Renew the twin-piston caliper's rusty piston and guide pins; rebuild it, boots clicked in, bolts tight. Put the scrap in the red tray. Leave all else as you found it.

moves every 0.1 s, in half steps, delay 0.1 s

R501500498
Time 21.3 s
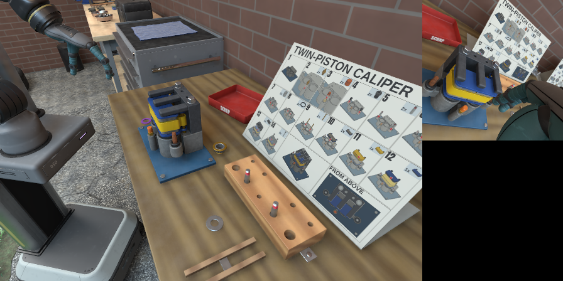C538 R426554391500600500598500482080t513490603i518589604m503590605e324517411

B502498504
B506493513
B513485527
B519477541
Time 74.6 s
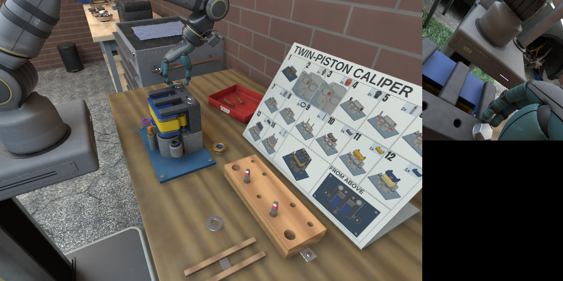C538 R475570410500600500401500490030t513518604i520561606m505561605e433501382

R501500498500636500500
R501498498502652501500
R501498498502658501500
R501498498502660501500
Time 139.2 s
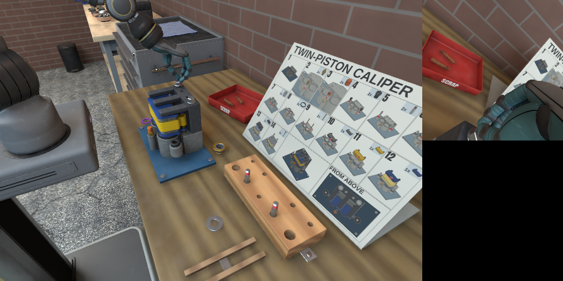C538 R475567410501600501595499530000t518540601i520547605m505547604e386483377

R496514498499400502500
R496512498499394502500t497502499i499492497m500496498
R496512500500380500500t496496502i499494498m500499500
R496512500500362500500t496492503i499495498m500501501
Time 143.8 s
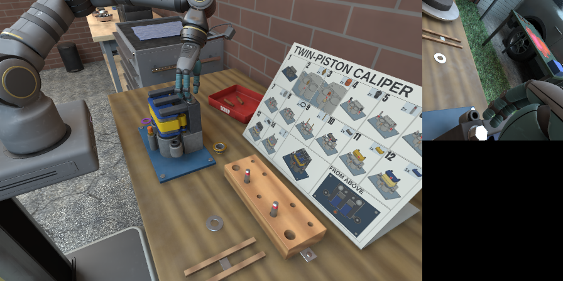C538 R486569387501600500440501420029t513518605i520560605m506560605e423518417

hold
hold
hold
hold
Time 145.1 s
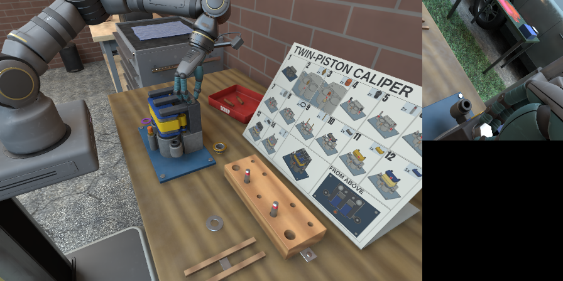C538 R486570387500600500427500432013t513527605i520552605m506553606e425519416

Rt502523490i498489495m499488494
R501500498500498500500i498489496
R499498497500494500500i498489496m499487494
R499498497500486500500
R499498497500474500500
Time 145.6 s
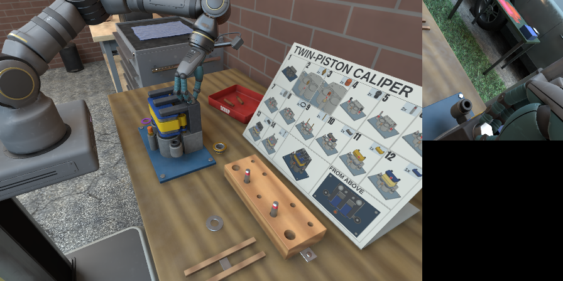C538 R486570387500600500428500430010t512528604i520551605m504552605e425519416

R499498497500464500500
R499498497500454500500
R499498497500448500500
R499498497500444500500
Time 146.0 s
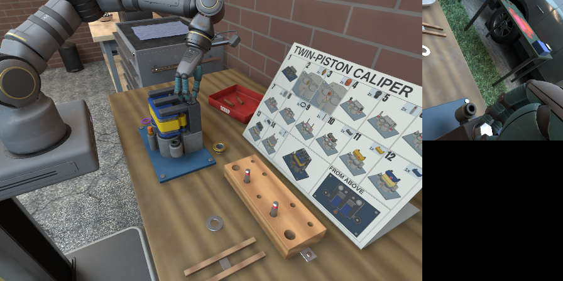C538 R486570387500600500444500417010t512528604i520550605m504551605e420517418

R501498498500448500500
R501498498500464500500t503524490i498489496
R501498498500480500500t503525489i498488495m501488494
Rt503522491i498489496m501493497
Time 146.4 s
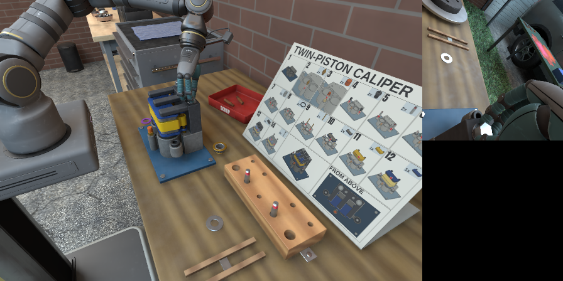C538 R485570387500600500464500407008t512528604i519551605m504548604e415515420

Rt503525489i498487495m501492496
Rt504528487i498486494m500490495
Rt504530485i498485493m500489494
R502498496501486498500t503528487i498486494m499490495
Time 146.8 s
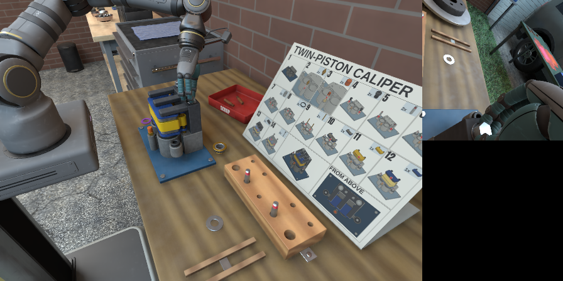C538 R485570387500600500466500406008t513528604i520550605m505549604e414515420

R502498496501446498500t503525488i498488495m499491495
R502498496501402498500t504524490i497489496m499491496e417444490
R502498496500366500500t505523490m500492496
R502498496500350500500t505522491i497490496
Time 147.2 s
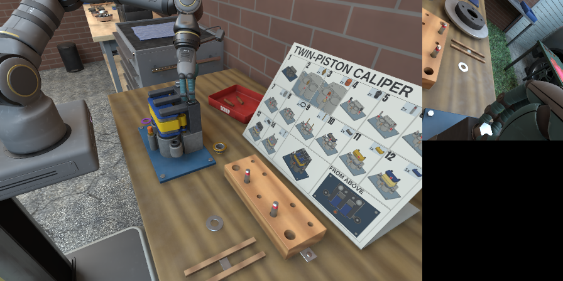C538 R485570387500600500502500400008t512529604i520550605m505549604e405509419

R502498496500344500500
R504498497500342500500t504521491m500493497
R503496499500342500500
R503496499499348497500
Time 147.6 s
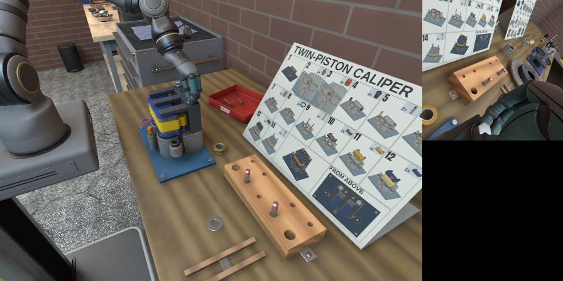C538 R485570387499600500575501433008t514528604i519551605m505548604e392493405

R502498501501366498500
R502502501501386498500
R502506501500404500500t502520492m500495497
R502512501499412502500t501514495i500493498m500494497
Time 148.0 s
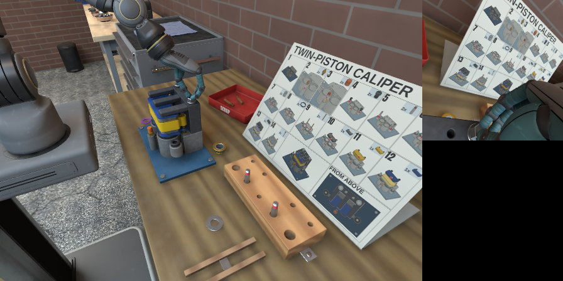C538 R485569386501600501600499493001t514534602i519548604m505547604e391483379

R502512501499416502500t501515494i499492498
R501512503499416502500
R501512503500416500500t501515493
R499514502500400500500i499492497
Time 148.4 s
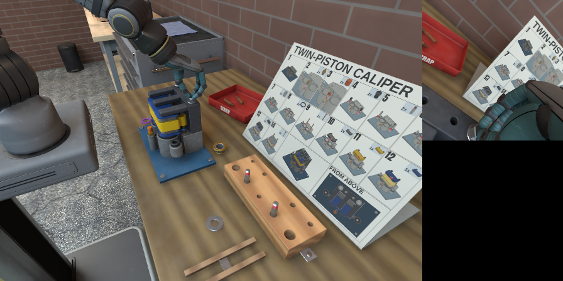C538 R486568386500600500593500535001t514534603i519547604m505547604e395483372

R499512502500380500500
R498512504500358500500e594522434
R498512504502346501500
R496512503502342501500
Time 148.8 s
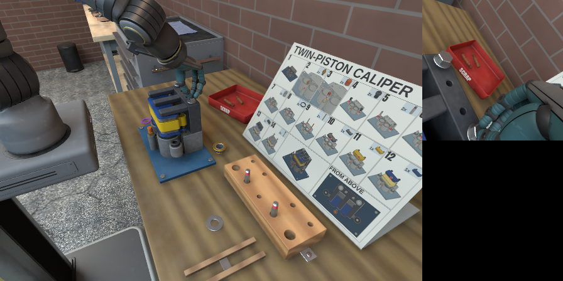C538 R486568387500600499552501585001t513534603i519547604m505547604e406485364

R497512501502340501500
R496512500502340501500
R496512500500340500500
R496512498499342502500
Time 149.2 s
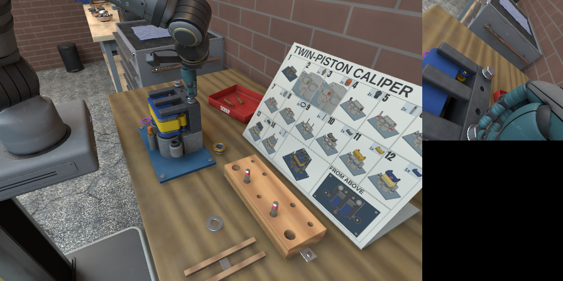C538 R486568387501600500472500596001t513533603i519547604m505547604e423494355

R497512496499342502500
R497512496499342502500
R498512495499344502500
R498512495499376502500
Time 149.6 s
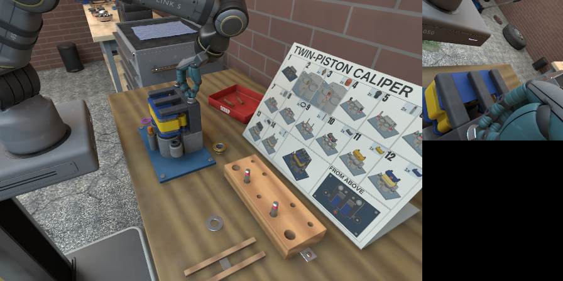C538 R486568387501600500410501545001t513533603i519546604m505546604e437505358

R501512494501420503500
R501512494
hold
hold
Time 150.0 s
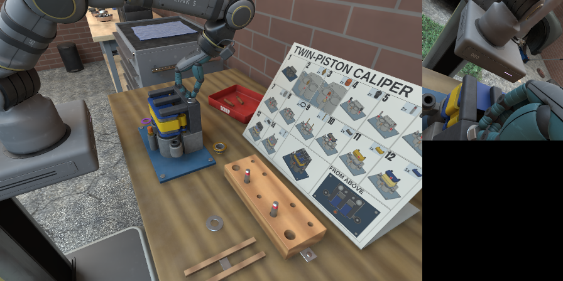C538 R485568387500600500401500511001t513533603i519546604m505546604e440507362

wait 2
Rt502512495i499496499m500497498
Rt500500499i500505500m500505500
Rt500489501i501512501m500512501
Rt500486502i501514502m501514502
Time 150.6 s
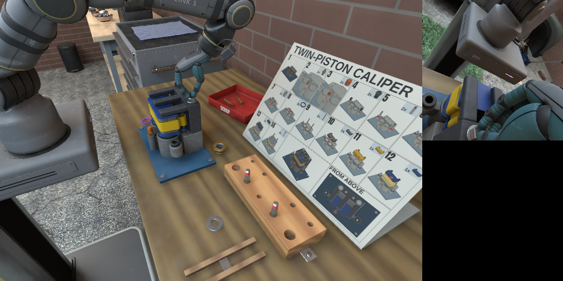C538 R485568387500600500401500510002t512533602i519547603m505548603e440507362

Rt501483503i501515503
Rt502481504i500507501m500505501
Rt502479504i500502500
R505510498500504500500t502478504i500499500
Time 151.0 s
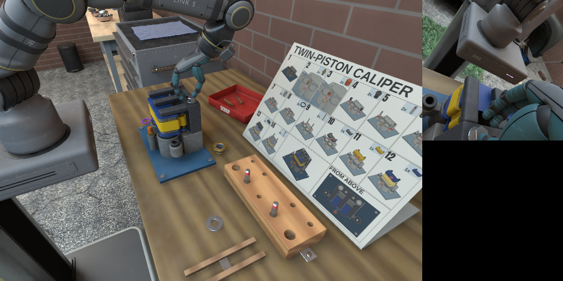C538 R485569387500600500401500510019t512529601i520562606m505560605e440507362

R505510498500536500500t502477504
R501498498500580500500t500498500
R499494497500622500500t499507500
R499494497500648500500t499510499
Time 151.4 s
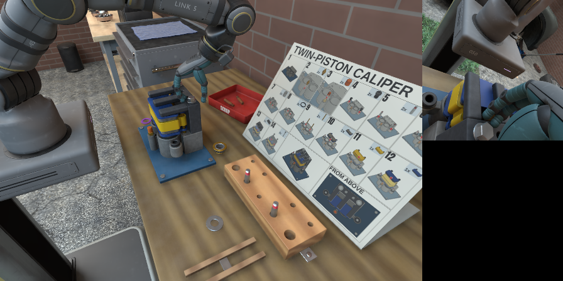C538 R485571387500600500405500530038t514510605i520560606m505560605e438506359

R501496498502658501500
R500496500502662501500
R503496499502662501500
R503498499502662501500
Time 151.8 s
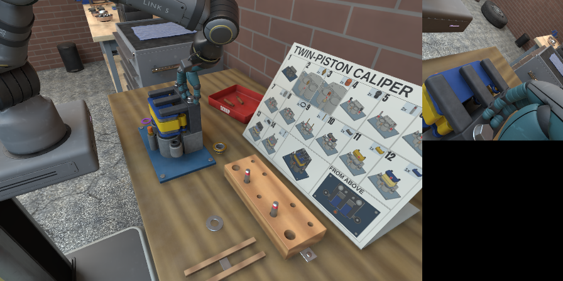C538 R485570387500600500456500590030t513518605i520560606m505560605e425495355

R501498498502662501500
R501500498500660500500
R502500496500660500500
R502500496500660500500
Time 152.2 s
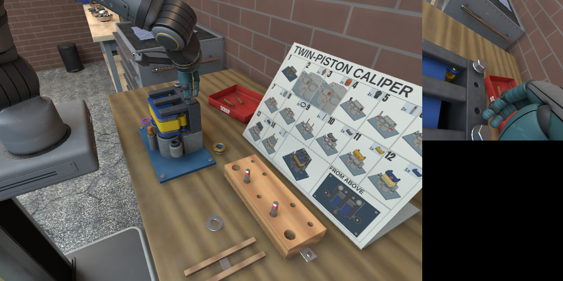C538 R485570387500600500537500593030t513518604i520560606m505560605e407486363

R500500496500648500500
R499500497501628498500
R501498498501610498500e448494552
R504496500502600496500
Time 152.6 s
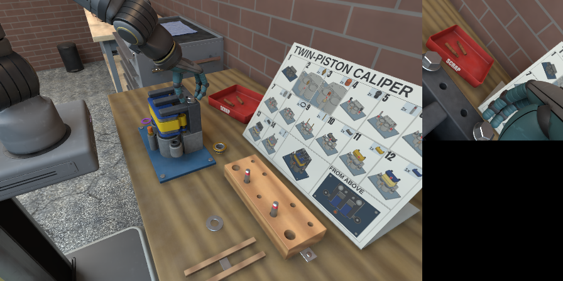C538 R485570387499600500591501542030t513518604i520560606m505560605e395483372

R506496501502598496500e469508590
R505498503501600498500
R503502504500604500500
R502506501499620502500
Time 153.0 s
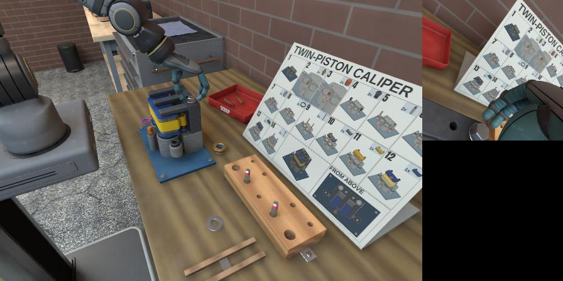C538 R486569387501600501600499492030t513518604i520560606m505560605e390485388

R500510500501638503500
R500508500500652500500
R500508500500660500500
R502506501500660500500
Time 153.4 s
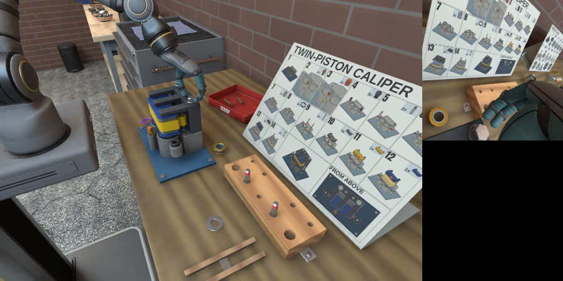C538 R485569387500600501571501430030t513518604i520560606m505560605e392502416

R500506500500662500500
R500506500499660502500
R498504499499650502500
R498502499499610502500
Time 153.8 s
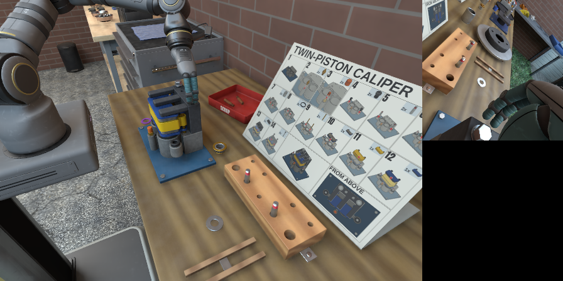C538 R486570387501600501495501400030t513518604i520560606m505560605e409519425

hold
hold
hold
hold
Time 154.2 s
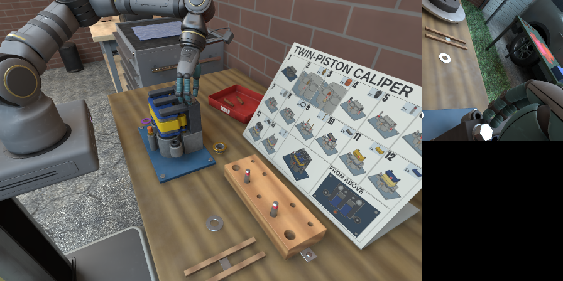C538 R485570387500600500459500409030t513518604i520560606m505560605e416522423

hold
Rt500503500i500495500m500496500
Rt500504500i500494500m500495500
Rt500504500i500494500m500495500
Rt500504500i500493500m500495500
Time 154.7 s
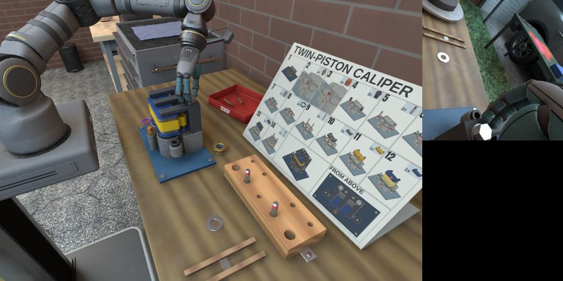C538 R485570387500600500459500409023t513520605i520556606m505557605e416522423

Rt500504500i500494500m500495500
Rt500504500i500493500m500495500
Rt500504500i500498499m500495500
Rt500505500i500499499m500495500
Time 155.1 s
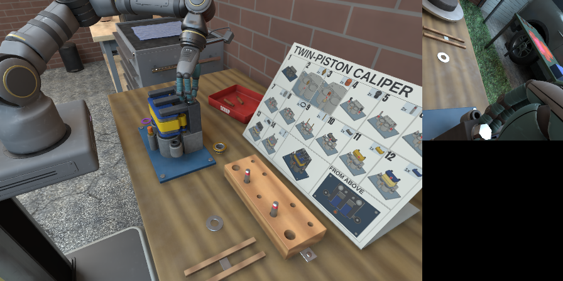C538 R485570387500600500459500409014t513524605i520550606m505551606e416522423

Rt500501500i500496499m500499500
Rt500508498i499493499m500496498
Rt501514495i498490497m500493496
Rt501515495i498490497m500492496
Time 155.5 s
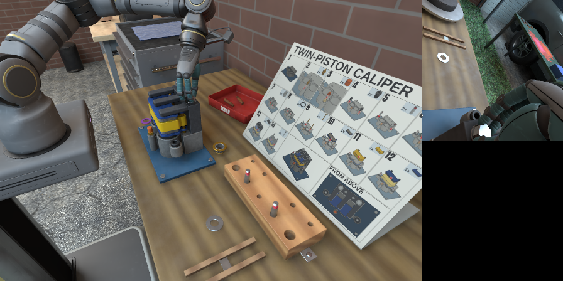C538 R485570387500600500459500409011t513526605i520549606m505551606e416522423

R502500501500490500500t501515494m500491495
R503500499500450500500
R503500499500404500500
R502498501500366500500t501516494i497491496m499490495
